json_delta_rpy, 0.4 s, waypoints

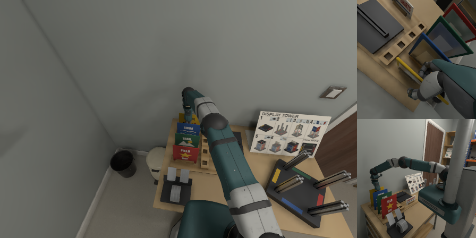R 678 328 164, 59 10 -80, -79 -13 -60, 22, tips 18 32 123, 22 67 93, 5 71 98. Base. Head 18 50. Camera 13 197 937, 61 20 -77, 30 -95 0

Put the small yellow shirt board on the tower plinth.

{"arm": {"position": {"x": 0.0, "y": 0.0, "z": 0.2}, "rotation": {"roll": -0.1, "pitch": -0.1, "yaw": -0.1}, "grip": 0.11, "thumb": {"thumb_x": -1.7, "thumb_y": 12.0, "thumb_z": -3.0}, "index": {"index_x": 0.0, "index_y": 0.8, "index_z": 0.1}, "middle": {"middle_x": 0.0, "middle_y": -0.1, "middle_z": 0.1}}}
